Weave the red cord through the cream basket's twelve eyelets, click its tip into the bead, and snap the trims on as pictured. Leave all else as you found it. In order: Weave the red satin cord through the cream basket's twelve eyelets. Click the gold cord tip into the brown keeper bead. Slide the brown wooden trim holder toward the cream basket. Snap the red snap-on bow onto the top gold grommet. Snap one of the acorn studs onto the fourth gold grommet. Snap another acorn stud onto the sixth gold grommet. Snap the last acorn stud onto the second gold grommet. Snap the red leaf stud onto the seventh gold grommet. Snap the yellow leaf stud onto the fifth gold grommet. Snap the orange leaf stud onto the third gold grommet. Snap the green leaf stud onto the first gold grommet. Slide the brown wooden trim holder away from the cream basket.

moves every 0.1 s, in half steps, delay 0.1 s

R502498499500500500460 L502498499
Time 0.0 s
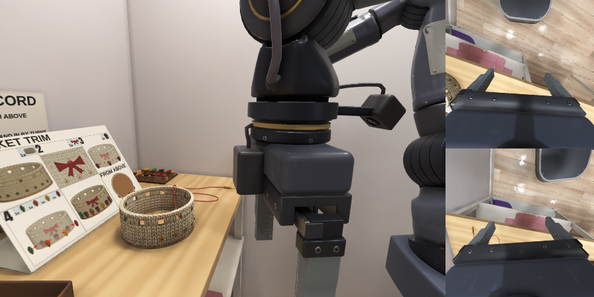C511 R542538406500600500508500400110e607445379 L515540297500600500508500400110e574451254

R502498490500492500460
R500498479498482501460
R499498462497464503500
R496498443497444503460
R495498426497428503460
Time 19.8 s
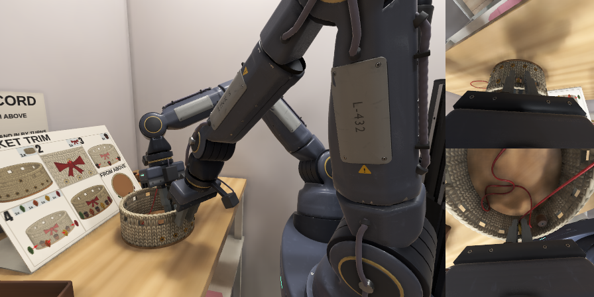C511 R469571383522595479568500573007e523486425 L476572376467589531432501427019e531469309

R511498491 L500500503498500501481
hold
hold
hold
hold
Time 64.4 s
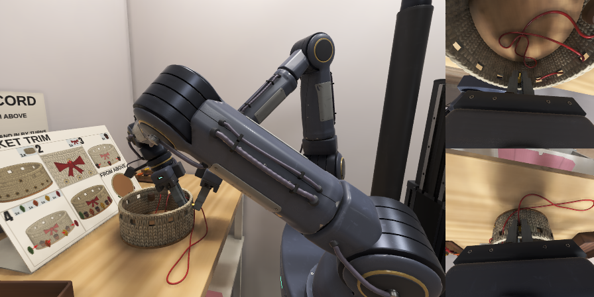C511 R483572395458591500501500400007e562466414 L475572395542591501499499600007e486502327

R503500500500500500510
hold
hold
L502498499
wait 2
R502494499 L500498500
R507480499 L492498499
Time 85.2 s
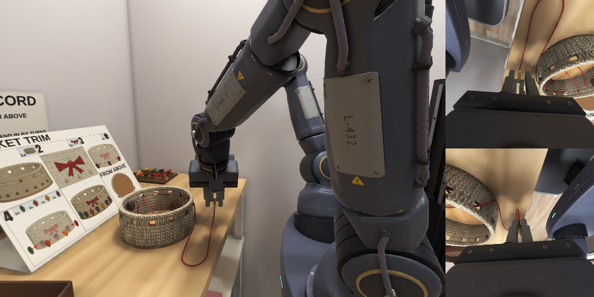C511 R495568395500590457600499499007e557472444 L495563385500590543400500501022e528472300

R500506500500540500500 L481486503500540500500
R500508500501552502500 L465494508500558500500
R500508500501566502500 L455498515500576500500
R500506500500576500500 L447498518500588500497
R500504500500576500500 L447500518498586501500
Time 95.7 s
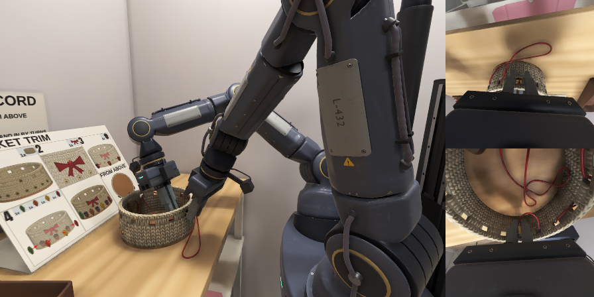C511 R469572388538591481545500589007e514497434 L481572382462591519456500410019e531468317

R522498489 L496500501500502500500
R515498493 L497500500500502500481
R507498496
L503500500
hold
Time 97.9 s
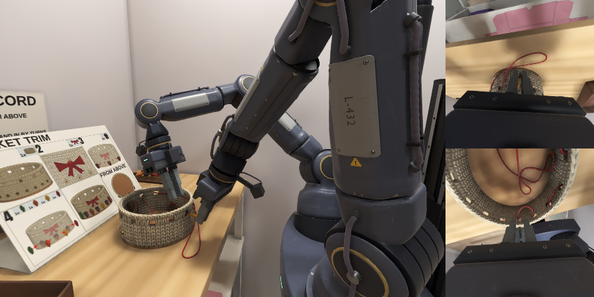C511 R471562390529594481557499582021e525487437 L488572377463591520453500412007e535467312

R527496548529568528500 L504496489500530500500
R526498543531566524500 L502496490500532500500
R520498536527554516500 L502498493500528500500
R515498524521536509500 L502498496500520500500
R508498512511520504500 L502498499
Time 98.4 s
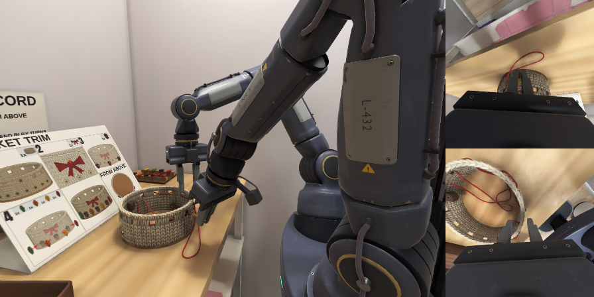C511 R477561402501600497592500540032e542475436 L488571375469591529432500427007e535468305

hold
hold
hold
R503512500
R503526503
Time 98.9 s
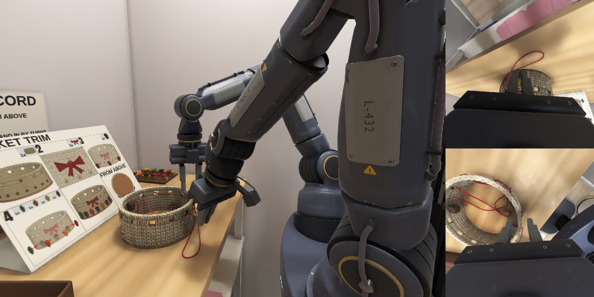C511 R478561403500600500594500535032e542475436 L488571375470591530430500429007e535468305

R503532503500498500500e491504492
R501530502500498500468
R503518500 L502498499
hold
hold
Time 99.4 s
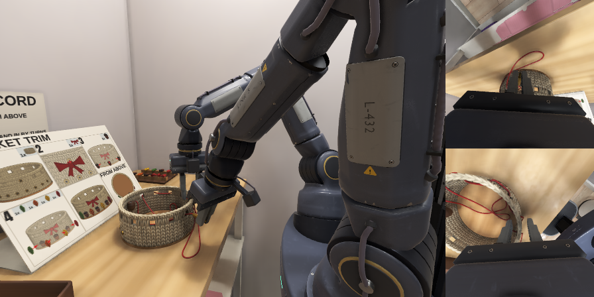C511 R478568403500600500593500535021e541475435 L488571375470591530430500429007e536468305

hold
hold
L503498497500502500500
L505494488496506498500
L509488474489512493500
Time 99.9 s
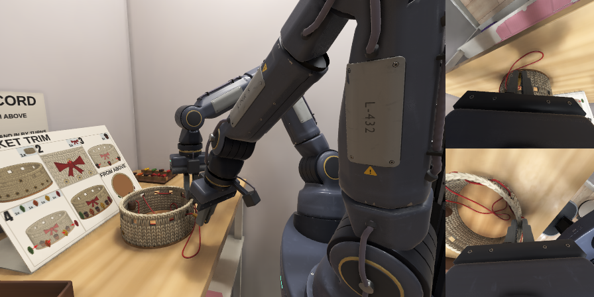C511 R478568403500600500593500536010e541475435 L488571374470591530429500429007e536468304

L511478448479524491500
L509468424471532490500
L495458410469532497500
L479452407470528507500
L469450411470524515500
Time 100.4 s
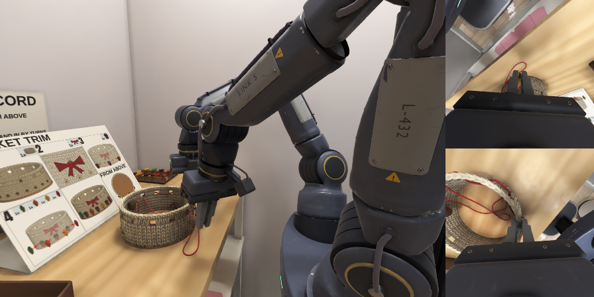C511 R478568403500600500593500536010e541475435 L489563357480597516415491449007e545469294

L465442409470524517500
L466434413473520518500
L471430420476518518500
L475424424476518518500
L480420430477516517500
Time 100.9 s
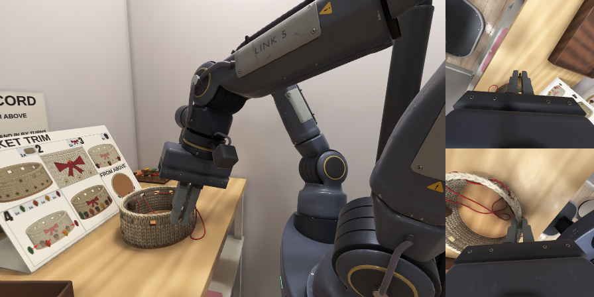C511 R478568403500600500593500536010e541475435 L480547335467594498410468472007e559471286

L484416435480514517500
L491414437483512517500
L499412440484510516500
L503408442483510517500
L510408447484510516500
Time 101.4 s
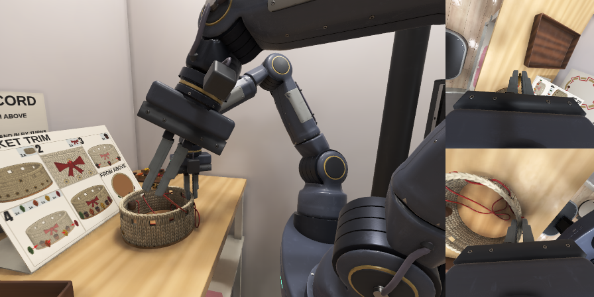C511 R478568403500600500593500536010e541475435 L478524317452587488413451489007e572475280

L514408449486508517500
L518418456487506516500
L519428463490506513500
L515450474495504510500
L513468484495502507500
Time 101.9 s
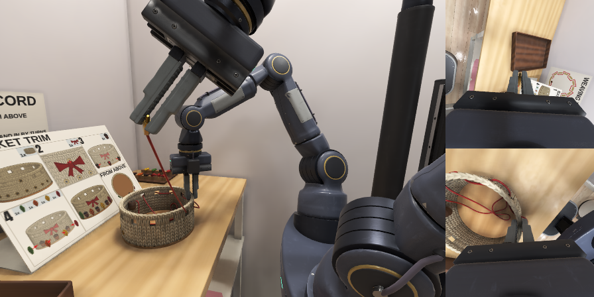C511 R478568403500600500593500536010e541475435 L481503306440578483420439501007e580480276

L508486494
hold
hold
hold
hold
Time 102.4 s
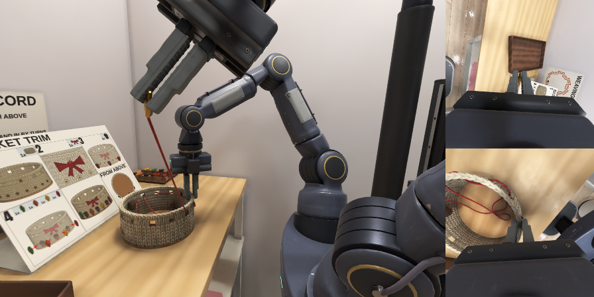C511 R478568403500600500593500536010e541475435 L482501304439577482422438503007e581481276

R501498502 L501498502
hold
hold
R501498502
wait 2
R499498508501492502500 L500512513497494497500
R494498515500482500500 L496530527496488493500
R489498525500470500500 L489558546498484488500
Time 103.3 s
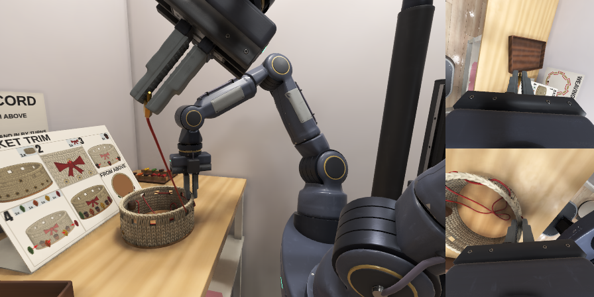C511 R477568404500600500592500540010e540476436 L482502306440578479421439501007e578479278

R485498529500460500500 L484584558503482485500
R476498533500450500500 L487598566507480484500
R470498536500442500500 L495602572511478483500
R464498535500436500500 L502606577514478483500
R462498529500436500500 L506604579517480483500
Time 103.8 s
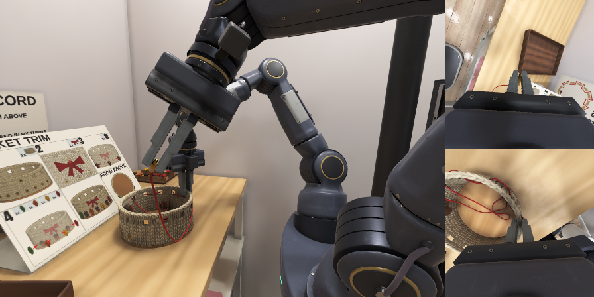C511 R471568412501600500567500574010e537480441 L478526322457586474414452483007e560471286

R464498523500444500500 L514596582521482485500
R469498516498454501500 L522586588524486485500
R478498511500466500500 L531570599527500485500
R482498507500476500514 L536556611531512484500
R491498502500486500500 L537546612534520484500
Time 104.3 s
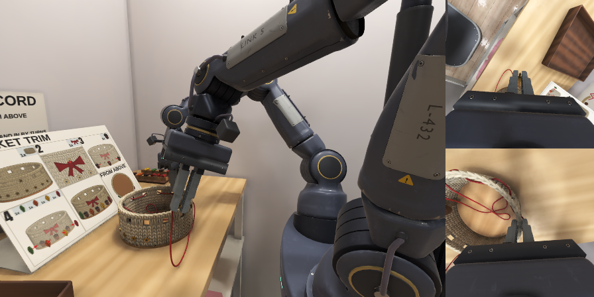C511 R462568417500600500529500596010e531484444 L483549346472595489410470467007e544469295

R497496500500496500511 L536542611535524483500
R502482499 L536542611537526485500
R503468500 L536542611537528485500
R502458499 L533538601537528487500
R503462497 L525532586535526489500
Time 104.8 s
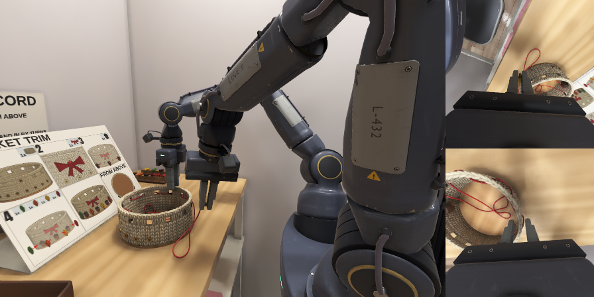C511 R461564418500600500526500597021e532483444 L493562376488597523402492482007e532470301

R512476492499510498500 L518524561529522491500
R522492486498522494500 L510514533522518495500
R540500476494540487500 L504506515513510500500
R555502466492558481500
R566502460486570480500
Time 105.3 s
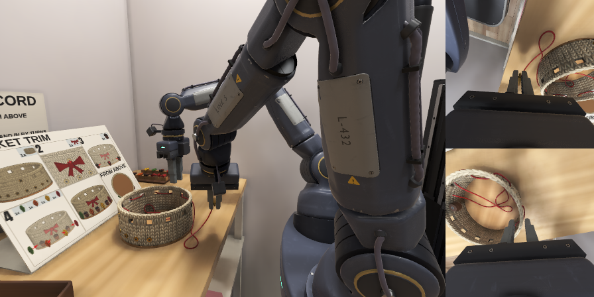C511 R467560414507600496546500589021e535481443 L496567387498591542400500496007e526472303

R573502454483578480500
R579502451479584481500
R578502453476582484500
R570502459475574489500
R563502463478566492500
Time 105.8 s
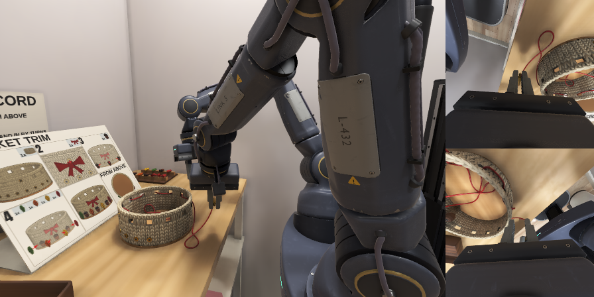C511 R486561402511595471593500536021e550475445 L496567387498591542400500496007e526472302

R546500471483550496500
R531500481487534498500 L502498499
R515500490
R505500496497504500500
R502498499
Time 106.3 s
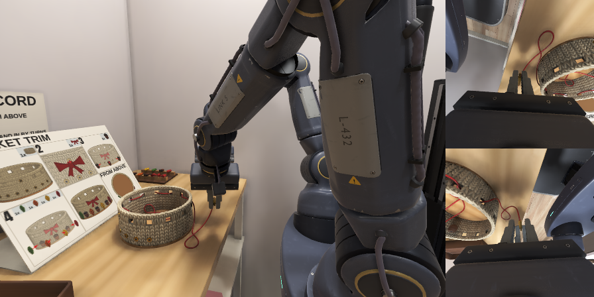C511 R495562397502591458600500504021e559472447 L496567387498591542400500496007e526472302

hold
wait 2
R502500499
L503500497
R503500497
hold
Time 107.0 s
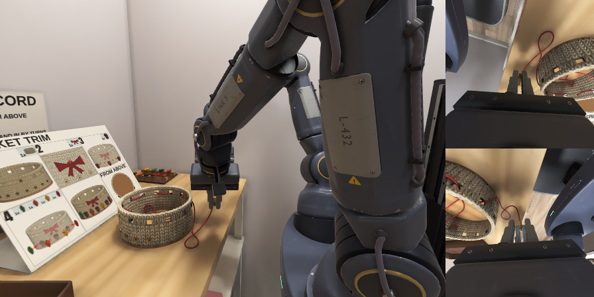C511 R495562396502590457600500504021e559472447 L496567387498591542400500496007e526472302

R502498499
hold
R502502499
R503506497
R502512496
R502516493501498502500
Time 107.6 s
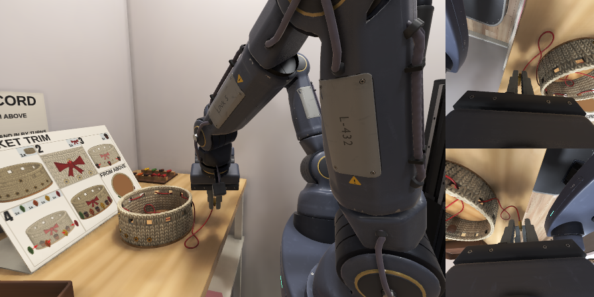C511 R495563396502590457600500504021e558472447 L496567387498591542400500496007e526472302

R502518493
R502514493
R502508496500500500479
hold
hold
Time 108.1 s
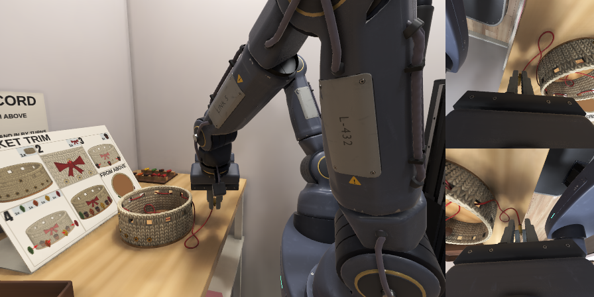C511 R495566395502591458600500505021e556473446 L496567387498591542400500496007e526472302

hold
hold
hold
L500498500500502500515
hold
L503498500500500500500
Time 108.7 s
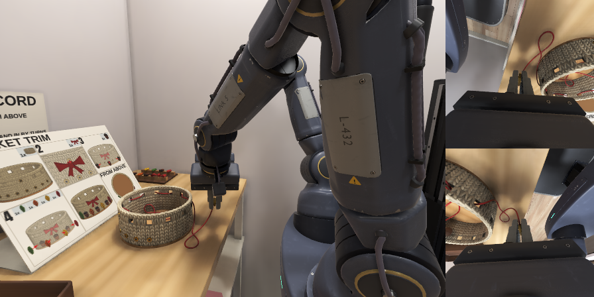C511 R495566395502591458600500504007e556473446 L496567387498591542400500496007e526472302

hold
hold
L502500499
R500502500500502500500 L500492497500502500500
R501506502500508500500 L499480493500506500500
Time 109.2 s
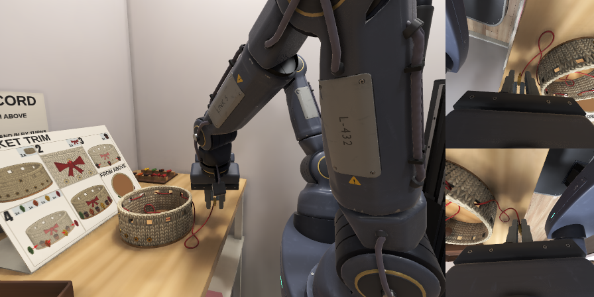C511 R495566395502591458600500505007e556473446 L496567387498591542400500496022e526472302

R503508503500516500500 L497472490500512500500
R501506502498522501500 L497474490500518500500
R500506500500534500500 L486482496500532500500
R502508499500548500500 L474490506500552500500
R499508498501562502500 L458498512500570500500
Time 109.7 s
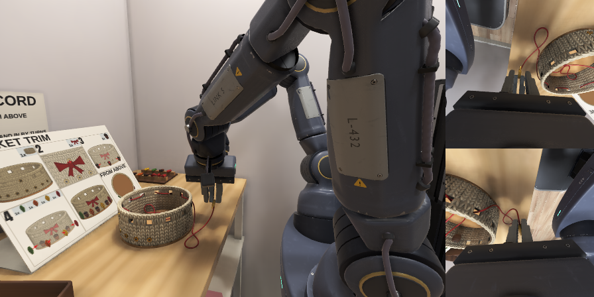C511 R495569395493591458598500482007e560471446 L493561385507591542401500516022e523474301

R499506498501574502500 L446498517500586500500
R499506496500578500500 L445498518500592500497
R499506496500574500500 L449498517500586500500
R499504498500574500500 L453500516501580502500
R499502498500572500500 L460500515501570502500
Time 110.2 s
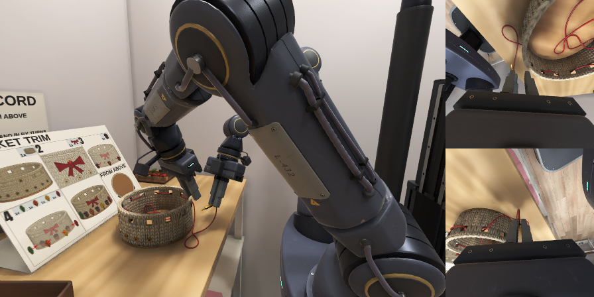C511 R494571394468591472567500426007e567468439 L479560389534591525440500580019e497489312

R499502498500570500500e507486447 L468500514500560500500
R500504497500568500500 L475502513498552501500
R499504496500566500500 L483510511498544501500
R500502497500556500500 L492520509501536502500
R500500497500542500500 L495534510501530502500
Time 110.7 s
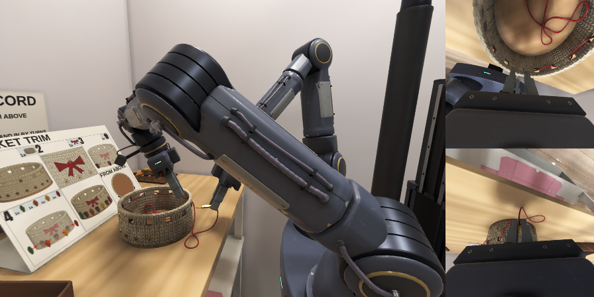C511 R494572394458591495512500401007e568465425 L472562393542591506486500599019e488499324

R502500499498526501500 L496540508500524500500
L497536505500518500500
R503500500500502500500 L500524503500512500500
L501510502
hold
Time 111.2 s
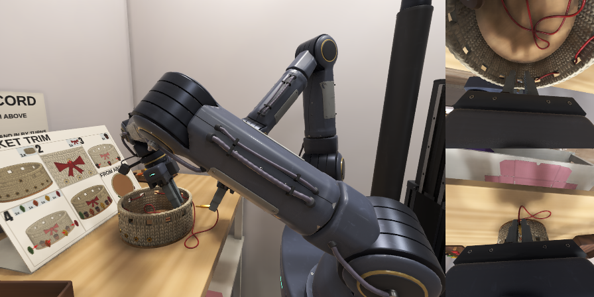C511 R494572394458591501496500400007e568465421 L471571395543590498504500600019e485504329

hold
hold
R494498500
R487498500 L504498499
R483500501 L507500499
R480498498 L510502499
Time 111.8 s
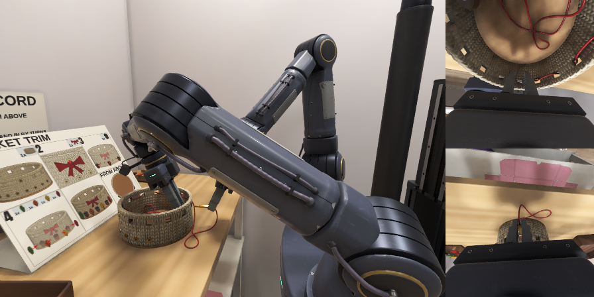C511 R492572394458591502496500400007e566465421 L471571395542591499504500600019e485504329

R476498499 L510502499
R472498500 L510502499
R472498500 L510502499
R474498501 L510502499
R480500501 L507500499
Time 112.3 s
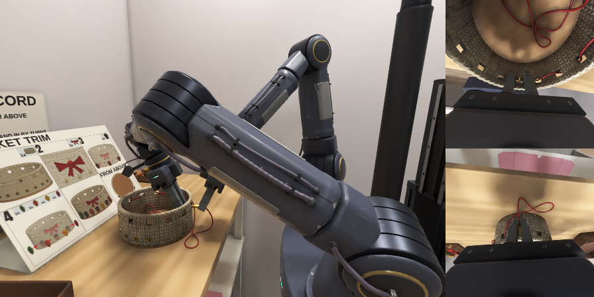C511 R485572394458591502496500400007e561466419 L473572395543590498504500600019e485503328

R486498499 L506498500500500500481
R494498500
hold
L502500499
hold
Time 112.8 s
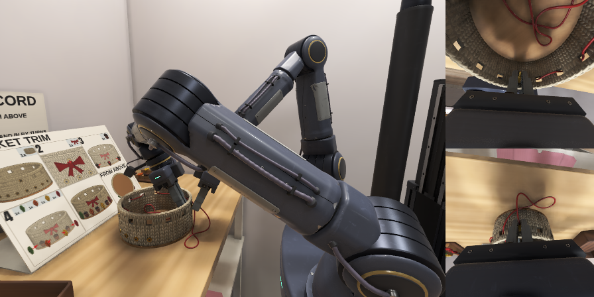C511 R482572394458591501497500400007e560466418 L474572395543590498504500600007e486503328

hold
R500498500500500500510
hold
hold
R503498500
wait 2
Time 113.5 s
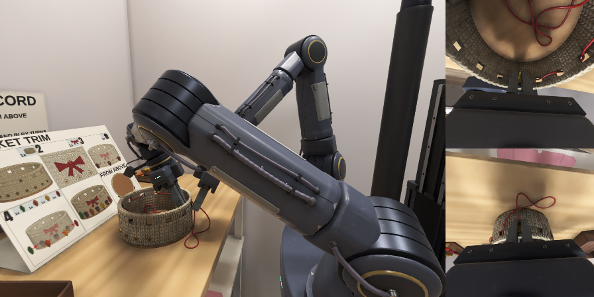C511 R482572394458591501497500400007e559466418 L474572395543590499504500600007e486503328

hold
hold
R503498500 L500498500
R507486499 L494498500
R512470498 L487498500
R516456500 L477500501
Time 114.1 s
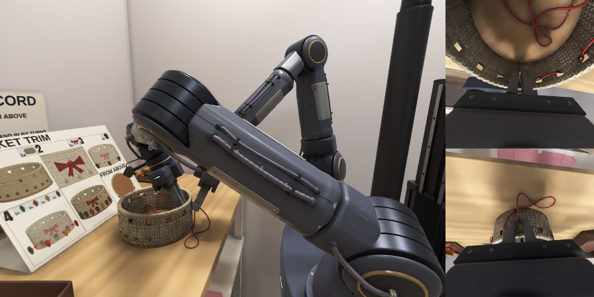C511 R483570394458591502497500400017e562466420 L473572395543590498504500600007e485504328

R516450500 L470500502
R504458499500496500500 L467500502
R490472498500488500500 L470500499500496503500
R469482500500474500500 L474498494500482503500
R453486500500462500504 L478492492500466500500
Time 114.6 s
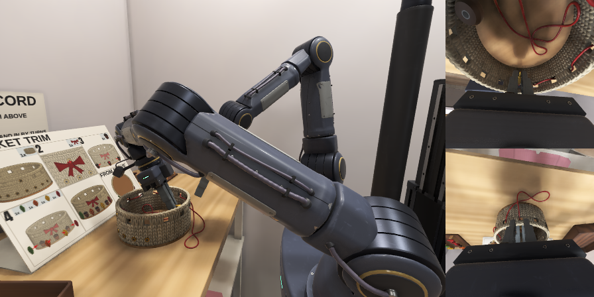C511 R483560394458591499503500400017e566466427 L465572395542591499501500600007e484507330

R446492501500454500500 L480488488500444500500
R450496503500446500500 L480486486500426500500
R454500505500434500500 L483484483501416502500
R457504508500424500500 L486484486503416500500
R458508509498418501500 L487486485502418499500
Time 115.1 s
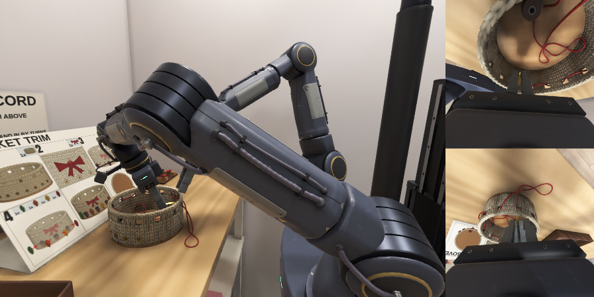C511 R469559395464591479550500413021e553470435 L459569391535591523445500583007e488499316

R459510511498414501500 L488486486500420500500
R468510509498426501500 L492488488500436500500
R480506507498446501500 L495490491500458500500
R490502503501470502500 L499494496500478500500
hold
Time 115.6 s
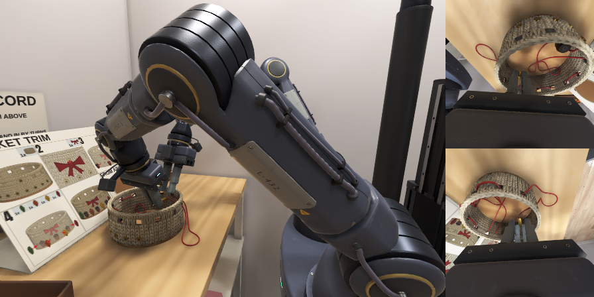C511 R460562397483591461591499459021e539478443 L457567389517591539409500540007e497490309

hold
L502500499
hold
hold
R502504499
R500510497
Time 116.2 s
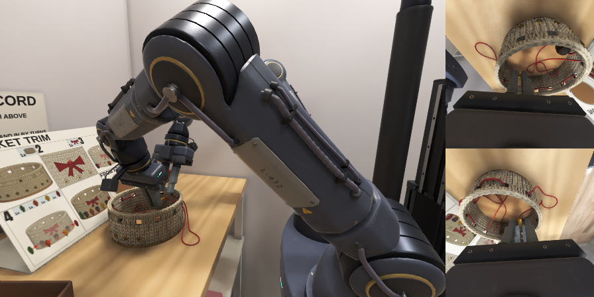C511 R460562397484591461592500461021e539479443 L457567389516591539408500539007e497490309

R502516496
R500520494
R500518494503500500500
R500514497503500500479
R503508497
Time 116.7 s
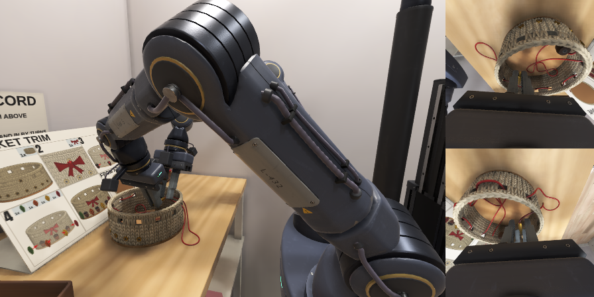C511 R460566396484591462592500461021e537480442 L457567389516591539408500539007e497490309

hold
hold
hold
hold
L502498499500498500515
hold
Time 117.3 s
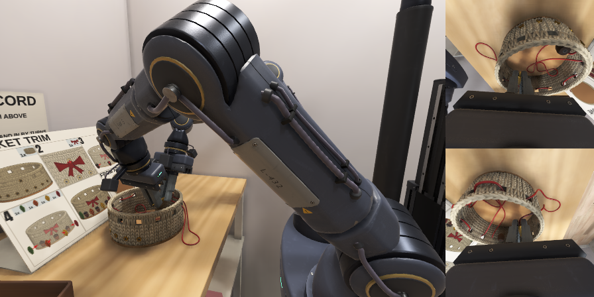C511 R460567396484591463592500461007e536480442 L457567389516591539408500539007e497490309

L502498499500500500500
hold
R500498500
hold
hold
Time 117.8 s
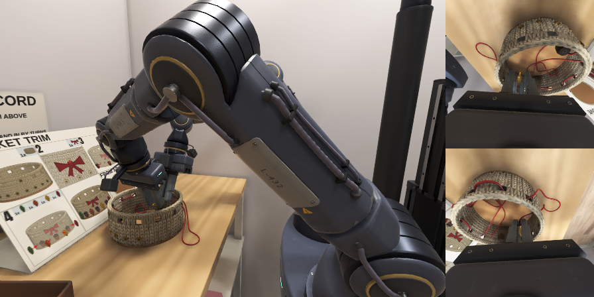C511 R460567396484591462592500461007e536480442 L457567388516591539408500539022e497490309

R503502500500496500500 L502486496500496500500
R504504502500490500500 L501472492500490500500
R503506500500482500500 L504470486500482500500
R501506502500476500500 L508478485500472500500
R499508498500466500500 L517488483500454500500
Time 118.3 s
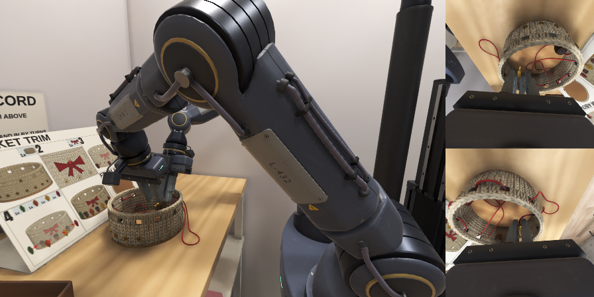C511 R460568396489591461596500473007e534482443 L457562386511591541403500526022e502485307

R496506495500454500500 L530494483500436500497
R495506494500440500500 L543496479500418500500
R494506492497434500500 L549496480500410500500
R494506492497428500500 L548496483500410500500
R491506492500428500500 L544498487500416500500
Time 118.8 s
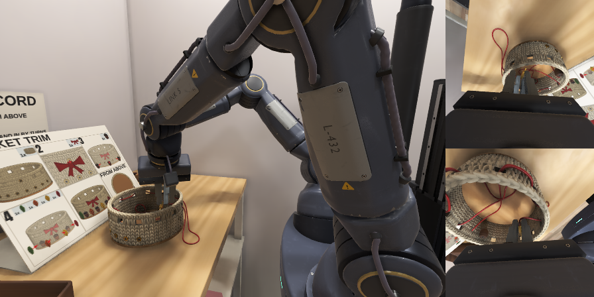C511 R458570395511591460596500527007e522492444 L467561381481590538410500456019e523472305

R489504491500428500500 L536500490500430500500
R491504489500426500500 L527504495500442500500
R492506491500430500500 L520516499502452499500
R492504491499438498500 L518534503502460499500
R495502494499452498500 L514544504499470498500
